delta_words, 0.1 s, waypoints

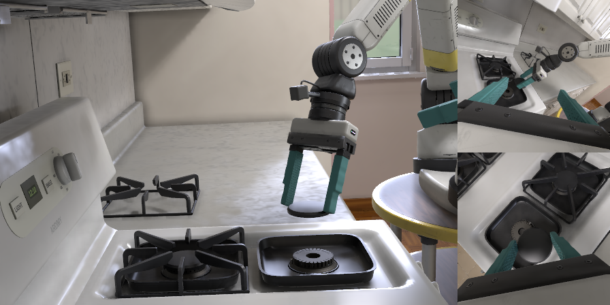R 123 308 1040, -27 90 -35, -79 0 62, 73. L 305 125 897, -66 35 66, 62 -24 75, 110. Camera 1307, -1 20 98, 100 5 0

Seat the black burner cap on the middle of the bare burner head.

R right 9 down 11 near 44 cw 1 close 10 L right 0 tipaway 0
